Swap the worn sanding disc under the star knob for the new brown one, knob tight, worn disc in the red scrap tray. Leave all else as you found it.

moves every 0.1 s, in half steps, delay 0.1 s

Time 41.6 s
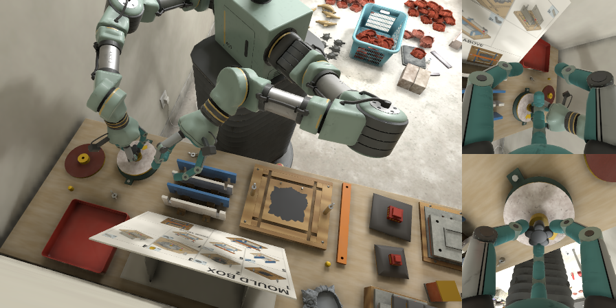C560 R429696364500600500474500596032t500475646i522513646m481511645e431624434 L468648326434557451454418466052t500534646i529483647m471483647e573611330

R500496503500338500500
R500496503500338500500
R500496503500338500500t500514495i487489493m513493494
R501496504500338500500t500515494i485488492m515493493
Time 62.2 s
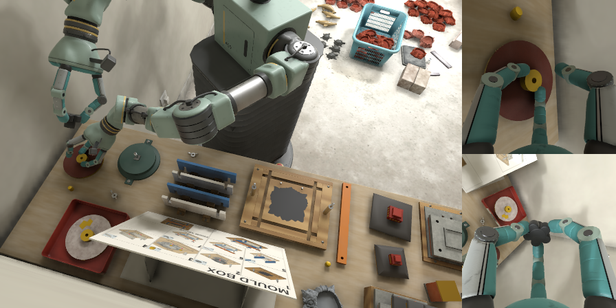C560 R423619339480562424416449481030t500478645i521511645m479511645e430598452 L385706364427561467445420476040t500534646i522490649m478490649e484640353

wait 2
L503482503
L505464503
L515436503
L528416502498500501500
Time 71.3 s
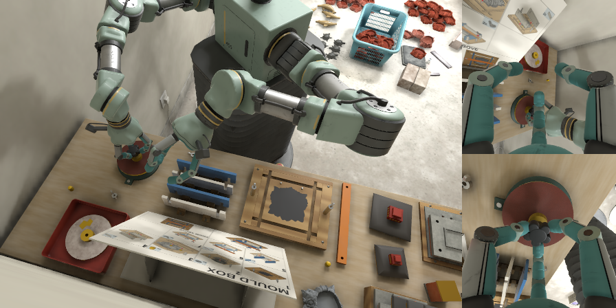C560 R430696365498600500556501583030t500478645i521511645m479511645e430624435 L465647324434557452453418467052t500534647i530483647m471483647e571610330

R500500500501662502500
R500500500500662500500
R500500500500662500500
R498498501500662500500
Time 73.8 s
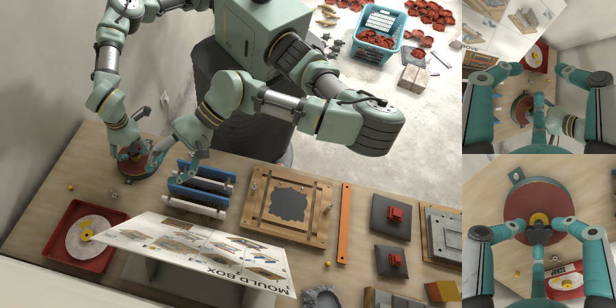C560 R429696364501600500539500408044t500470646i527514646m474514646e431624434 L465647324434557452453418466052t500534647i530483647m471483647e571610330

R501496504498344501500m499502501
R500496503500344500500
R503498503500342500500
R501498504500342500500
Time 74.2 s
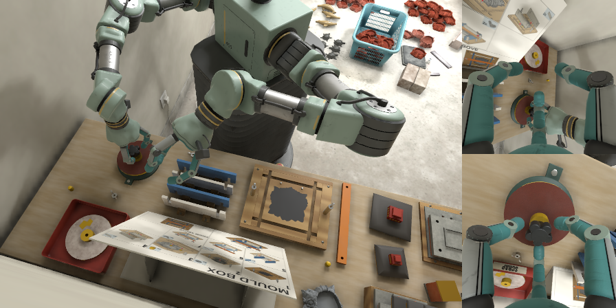C560 R429695364500600500593500464048t500468647i529516646m472516647e431624434 L465647324434557452453418466052t500534647i530483647m471483647e571610330

R503498503500342500500
R501498504500342500500
R500496503500342500500
R500496503500342500500
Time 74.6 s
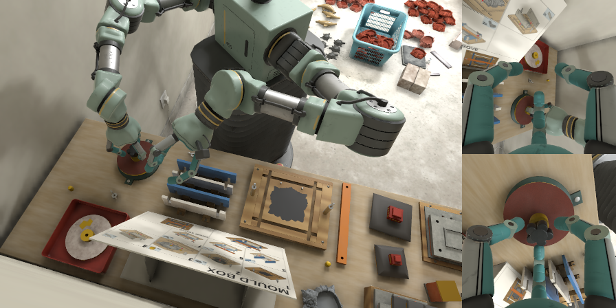C560 R430696364500600500590500544048t500468647i529516646m472516647e431624434 L465647324434557452453418466052t500534647i530483647m471483647e571610330

R500496503500342500500
R501498504500342500500m499500500
R501498504499342498500
R501498504499342498500
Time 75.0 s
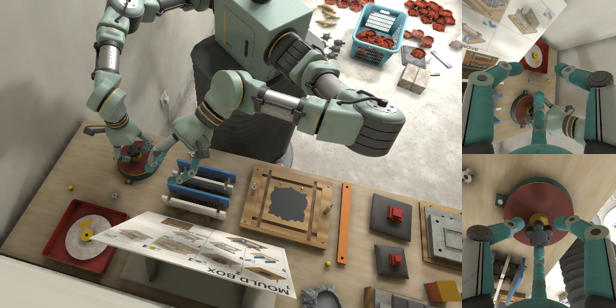C560 R429695364500600500529500596049t500468647i529516646m472516647e431624434 L465647324434557452453418466052t500534647i530483647m471483647e571610330

R501498504499342498500
R501498504500342500500
R501498504500342500500
R501498504500344500500
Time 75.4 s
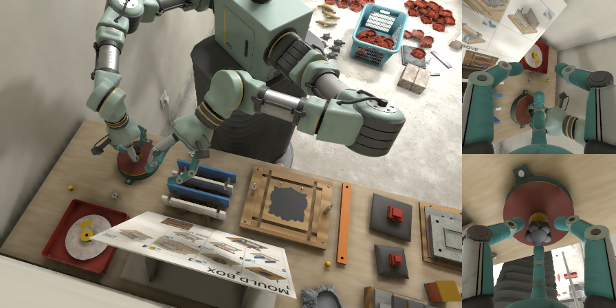C560 R429696364500600500450500586049t500468647i529516646m472516647e431624434 L465647324434557452453418466052t500534647i530483647m471483647e571610330

R501496502500344500500
R501496502500342500500
R501496502500342500500
R501498504500342500500
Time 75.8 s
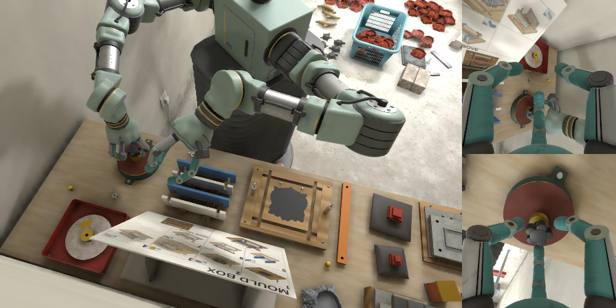C560 R429695364500600500403500523049t500468647i529516646m472516647e431624434 L465647324434557452453418466052t500534647i530483647m471483647e571610330

R501498504500350500500
R501498504499388498500
R501498504499432498500
hold
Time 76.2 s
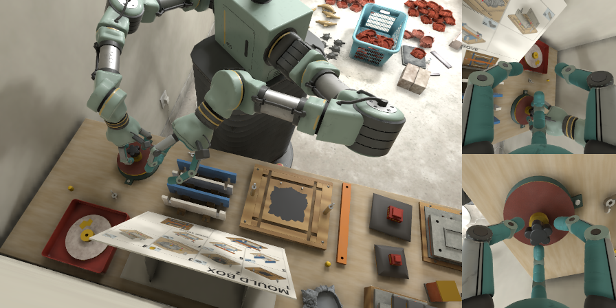C560 R430696364500600500412500453049t500468647i529516646m472516647e431624434 L465647324434557452453418466052t500534647i530483647m471483647e571610330

hold
hold
hold
R500496503t500504500i497499500m504498500
Rt500505500i492496500m505498500
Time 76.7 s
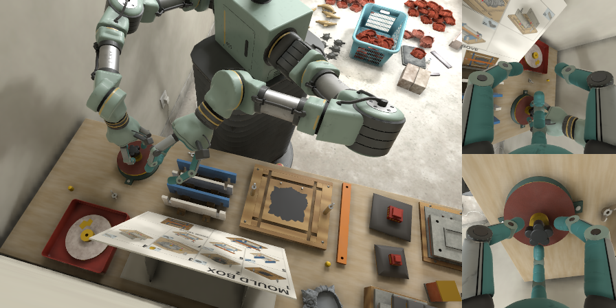C560 R430696364500600500416500446049t500468647i529516646m472516647e430624434 L465647324434557452453418466052t500534647i530483647m471483647e571610330

Rt500505500i496498500m505497500
Rt500505500i496498500m505497500
Rt500501500i499499500m501499500
Rt500510496i488493495m512493494
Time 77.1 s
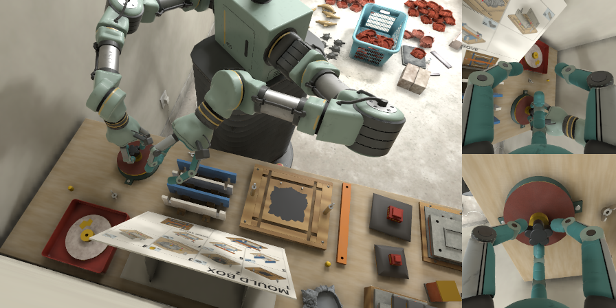C560 R429696364501600500416500446039t500473647i524514646m476514647e431624434 L465647324434557452453418466052t500534647i530483647m471483647e571610330

Rt500513494i483490492m515491492
Rt500511495i486492493m512493494
R501496504500508500500t500512495i484491493m513492494
R500496506500546500500t500514494i482489491m515491492 L501496504
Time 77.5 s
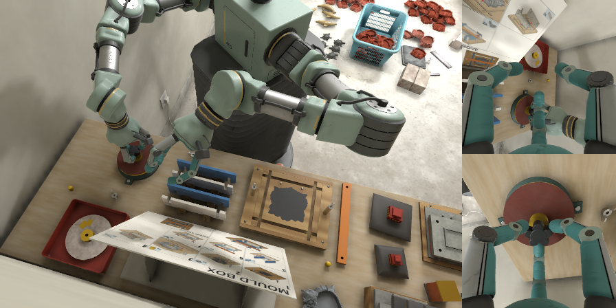C560 R430696364501600500416500446032t500475646i522513646m481511645e431625434 L465647324434557452453418466052t500534647i530483647m471483647e571610330

R500496506500592500500t500516493i480488490m517490491
R501496504500630500500t500517493i479488489m518489490
R501496504500648500500t500519491i476488486m520487488
R501496504500656500500t500521490i473486484m522485486
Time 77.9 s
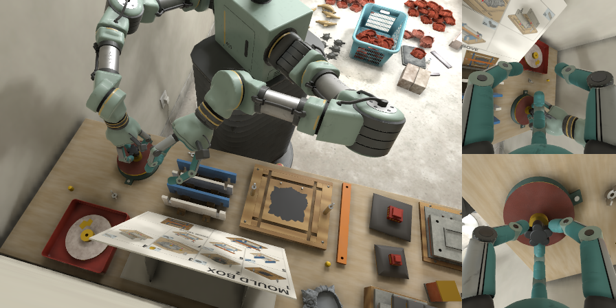C560 R430696364501600500405501468031t500475646i522511645m482512645e430625434 L465647324434557452453418466052t500534647i530483647m471483647e571610330

R501496504500658500500i472486484
R501496504500660500500
R501496504500662500500i473487485
R502496506500662500500
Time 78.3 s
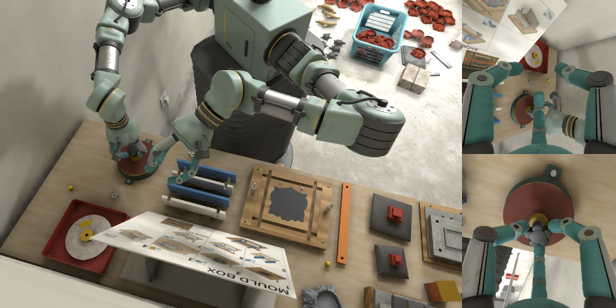C560 R429696364500600500411501546030t500476645i521511645m481512645e430625434 L465647324434557452453418466052t500534647i530483647m471483647e571610330

R502496506500662500500
R504496505500660500500t500514494i481491491m515488492
R503496503500660500500t500515493i480491490m516488491
R503496503500660500500t500518492i477489488m519486489
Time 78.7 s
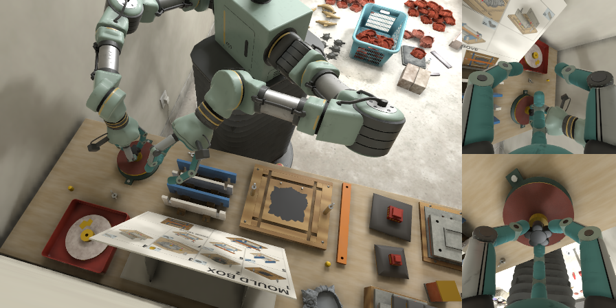C560 R429696364500600500485500599031t500476646i521511645m481511645e430624434 L465647324434557452453418466052t500534647i530483647m471483647e571610330

R503496503500660500500t500520490i474487485m521485486
R503496503500660500500
R503496503500660500500t500519491i475487486
R503496503500660500500
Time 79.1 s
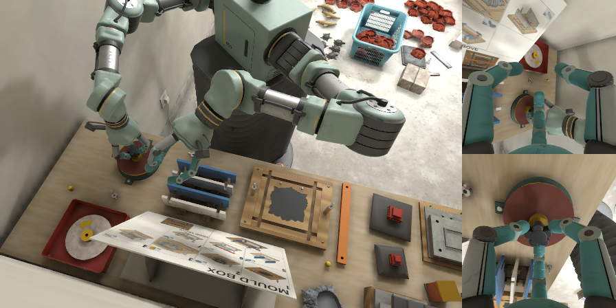C560 R429696364500600500563500578031t500476645i521512645m481511645e430624434 L465647324434557452453418467052t500534647i530483647m471483647e571610330

R501496502500662500500
R501496502500662500500t500520491i474487485m521484486
R501496502500662500500
R501496502500660500500
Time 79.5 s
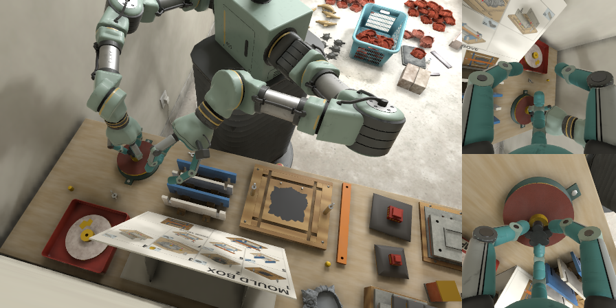C560 R430696365500600500600500506031t500476645i521512645m481511645e430624434 L465647324434557452453418466052t500534647i530483647m471483647e571610330

R500496500500660500500
R500496500498660501500
R498496501498660501500
R498496501498660501500
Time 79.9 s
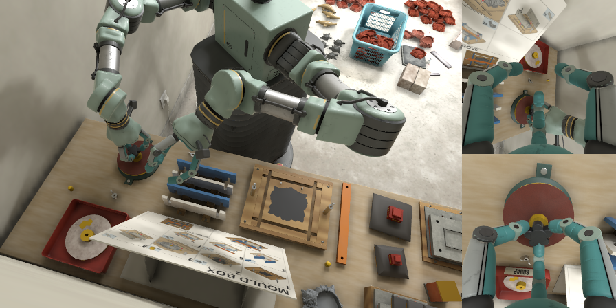C560 R430696364501600500572500430031t500476645i521512645m481511645e431625434 L466647324434557452453418466052t500534647i530483647m471483647e571610330

R498496501500654500500t500519491i475488486m521485487
R497496503500616500500
hold
hold
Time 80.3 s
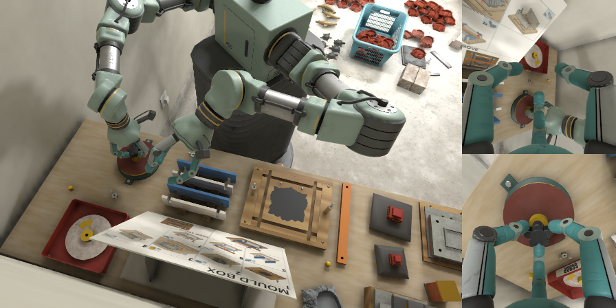C560 R430696364500600500501500400031t500476645i521512645m481511645e431625434 L466647324434557452453418466052t500534647i530483647m471483647e571610330

hold
hold
hold
R498496504498498501500t500515494i481491490m516488491
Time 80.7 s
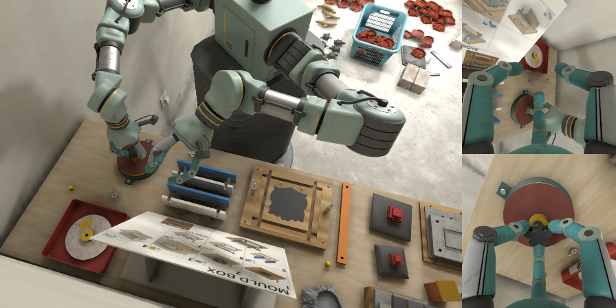C560 R430696364500600500488500401031t500476645i521512645m481511645e431625434 L466647324434557452453418466052t500534647i530483647m471483647e571610330

R498496504498494501500t500505498i493497497m506496497
R498496504500482500500t500499500i501500500m499500500
R498496504500466500500t500498500i502501500m498501500
R498496504500428500500t500497500i502501500m498501500
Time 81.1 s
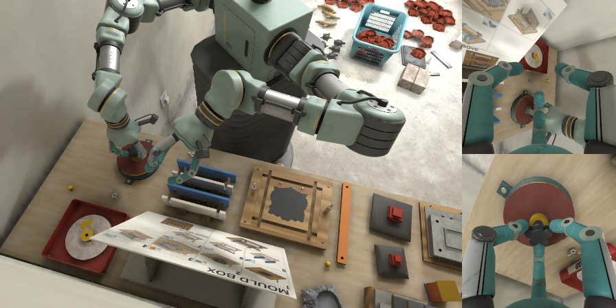C560 R430696364500600500492500400035t500474646i523513646m480512645e431624434 L465647324434557452453418466052t500534647i530483647m471483647e571610330

R500498503500392500500t500497500i503501500m497502500
R500498503500364500500t500495500i504502500m495503501
R501498502500350500500t500497500m495503501
R503498503500344500500i502502501
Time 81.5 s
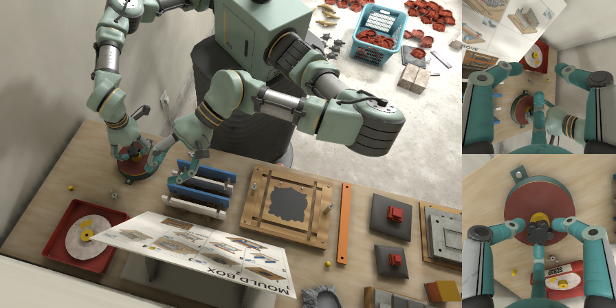C560 R429696364500600500543500410043t500469646i526515646m475514646e431624434 L465647324434557452453418466052t500534647i530483647m471483647e571610330

R503496503500340500500m497502501
R501496504500340500500t500499501
R501496504500340500500
R500498503500340500500
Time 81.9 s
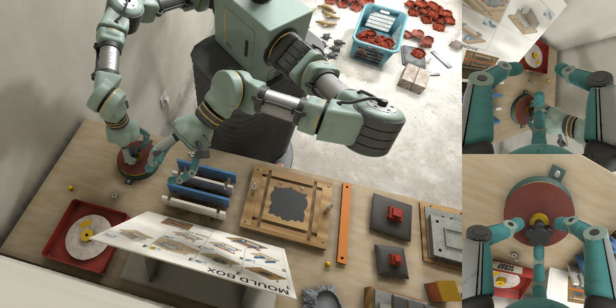C560 R429696364500600500596500471048t500468647i528516647m472516647e431625434 L465647324434557452453418466052t500534647i530483647m471483647e571610330

R501498504500340500500
R501498504500342500500
R501498504500342500500
R500496503499342498500
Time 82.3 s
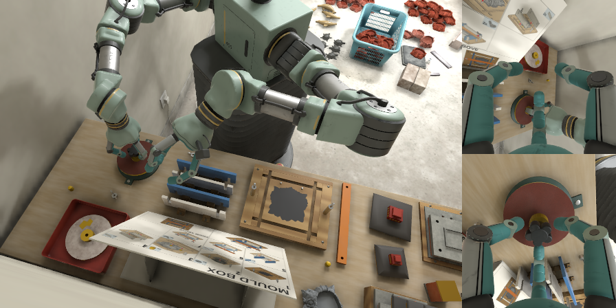C560 R429696364500600500586500551049t500467647i528516647m472516647e431625434 L465647324434557452453418466052t500534647i530483647m471483647e571610330

R500496503499340498500
R500496503499340498500
R501498504500340500500
R503498503500340500500
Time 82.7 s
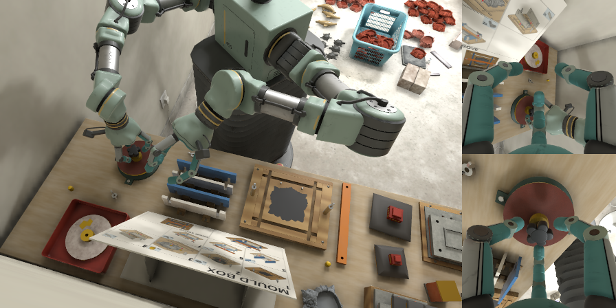C560 R429696364500600500521500598049t500467647i528516647m472516647e431625434 L465647324434557452453418466052t500534647i530483647m471483647e571610330

R503498503500340500500
R503498503500340500500
R501498504500342500500
R501498504500342500500
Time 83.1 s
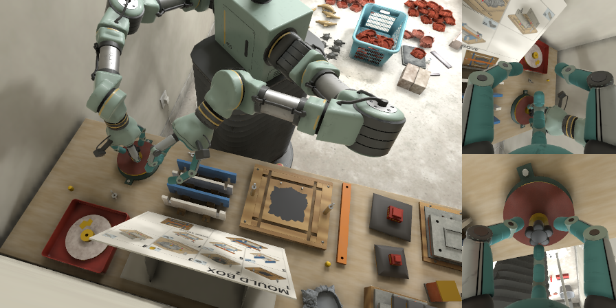C560 R430696364500600500442500582049t500467647i528516647m472516647e431625434 L465647324434557452453418466052t500534647i530483647m471483647e571610330

R501496504499342498500
R500496503499340498500
R500496503499340498500
R500498503500340500500
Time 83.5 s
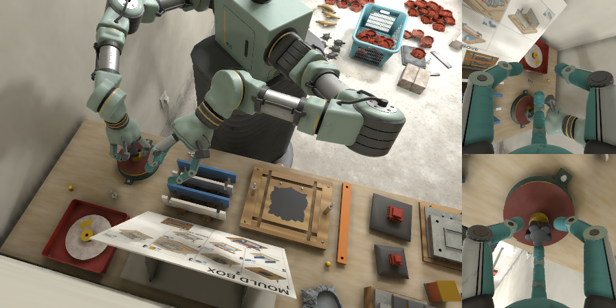C560 R430696364500600500401500513049t500467647i528516647m472516647e431625434 L465647324434557452453418466052t500534647i530483647m471483647e571610330

R501498504500348500500
R501498504500386500500
hold
hold
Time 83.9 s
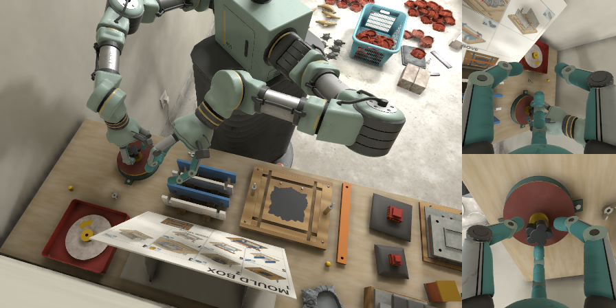C560 R429696364500600500418500443049t500467647i528516647m472516647e431625434 L465647324434557452453418466052t500534647i530483647m471483647e571610330

hold
hold
hold
Rt500505500i496497500m504498500
Rt500506500m505497500
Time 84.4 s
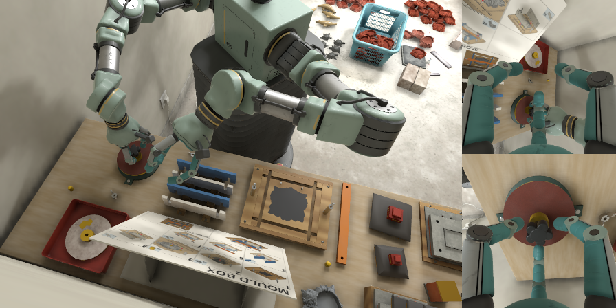C560 R429696364500600500422500437049t500467647i528516647m472516647e431625434 L465647324434557452453418466052t500534647i530483647m471483647e571610330

Rt500506500i495497500m505497500
Rt500505500i495497500m505497500
Rt500507497i492495496m508495496
Rt500513494i485491492m516491492
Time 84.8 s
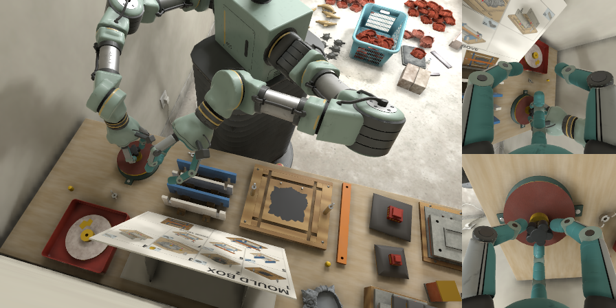C560 R429696364500600500422500437037t500473647i523513647m477513647e431625434 L465647324434557452453418466052t500534647i530483647m471483647e571610330

R500498503498506501500t500513494
R501496502498546501500t500512495i489494494
R501494502498592501500t500515494i485492493m518490491
R501496502500632500500t500518492i481490490m521487488
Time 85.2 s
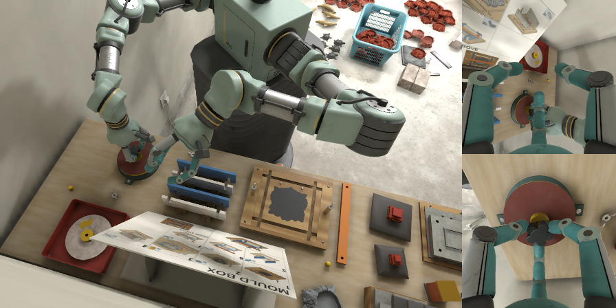C560 R429696364500600500421500438032t500475646i520511645m479513646e431625434 L465647324434557452453418466052t500534647i530483647m471483647e571610330

R501496502500652500500t500520491i478488488m524486486
R501496502500660500500m523486486
R500496503498664501500i480489489m523486487
R498494501498664501500t500519491
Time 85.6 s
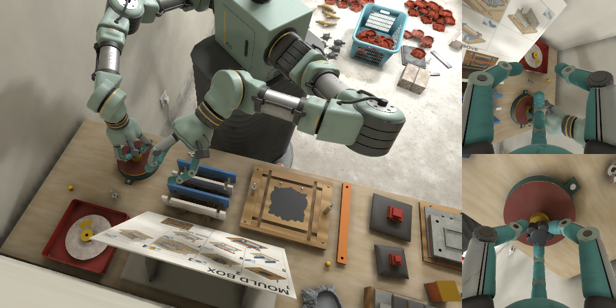C560 R430696364500600501400500507031t500475646i519511645m479512646e431625434 L465647324434557452453418466052t500534647i530483647m471483647e571610330

R498494501498666501500
R498494501498664501500
R500496503498664501500t500518492m522487488
R498496504500664500500
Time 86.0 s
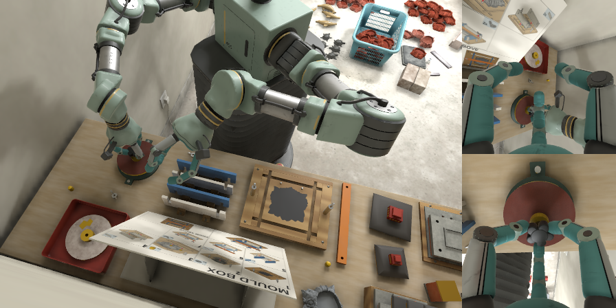C560 R430696364500600500431500573031t500476646i519511645m479512646e431625434 L466647324434557452453418466052t500534647i530483647m471483647e571610330

R498494504500664500500
R498496504500664500500t500515493i484490491m519488489
R498496504500664500500t500517492i482489490m521487488
R498496504500664500500t500518492i481489489m522487487
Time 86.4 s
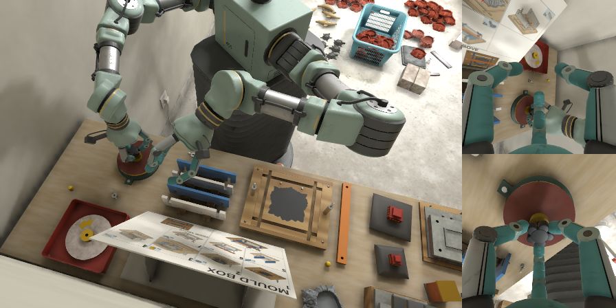C560 R430696364500600500509500600031t500476646i519511645m479512646e430625434 L466647324434557452453418466052t500534647i530483647m471483647e571610330

R500496503500664500500i480488489m523486487
R501496504500664500500
R501496504500664500500
R501496504500664500500t500516493i483490491m519488489
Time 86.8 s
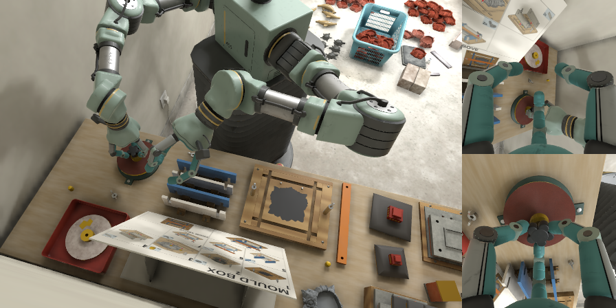C560 R430696364500600500587500550031t500476646i519511645m479512646e430625434 L465647324434557452453418466052t500534647i530483647m471483647e571610330

R501496504500664500500t500512495i488493494m515490493
R501494504500664500500
R501496504500664500500i487493494
R501496504500664500500m515490492
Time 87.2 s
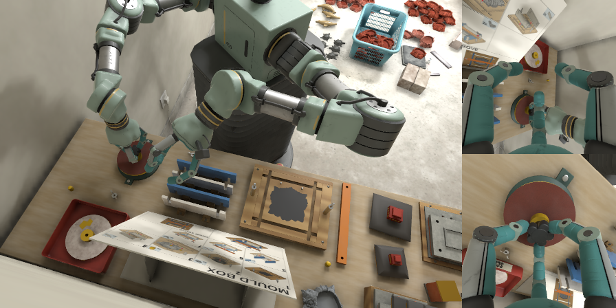C560 R429696364500600500595500468032t500475646i520511645m479513646e430625434 L465647324434557452453418466052t500534647i530483647m471483647e571610330

R501496504500664500500
R503496503500664500500
R503496503500656500500
R503496503500618500500
